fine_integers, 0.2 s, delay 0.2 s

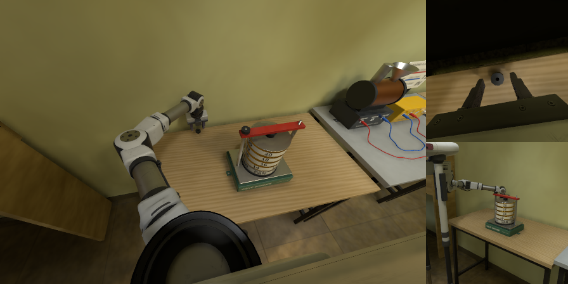R 895 -58 40, 19 0 -98, 5 -100 1, 56. Base. Camera 245 -16 675, 63 -13 -77, -20 -98 0
89486,-5824,3990,31210,810,3013,5564,0,0,0

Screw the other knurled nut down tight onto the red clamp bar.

89208,-5760,1563,31207,809,3009,5564,-10,-8,0
